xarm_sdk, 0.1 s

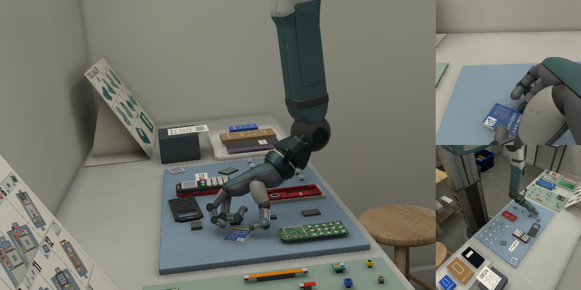R 517 248 826, 19 62 -76, 96 -27 2, 26, tips 16 18 107, 16 75 108, 6 44 75. Camera 462 1191 1249, 8 -96 -26, -99 -5 -9
arm.set_servo_cartesian([517.4, 247.5, 826.3, 178.8, -40.4, 75.0])
arm.set_gripper_position(234)
arm.move_thumb(15.8, 18.2, 106.8)
arm.move_index(16.2, 75.5, 107.7)
arm.move_middle(6.4, 43.7, 74.5)

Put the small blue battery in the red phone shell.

arm.set_servo_cartesian([516.0, 246.2, 814.2, 178.8, -40.4, 75.0])
arm.set_gripper_position(235)
arm.move_thumb(15.9, 18.1, 106.8)
arm.move_index(16.1, 75.6, 107.7)
arm.move_middle(6.4, 43.7, 74.8)
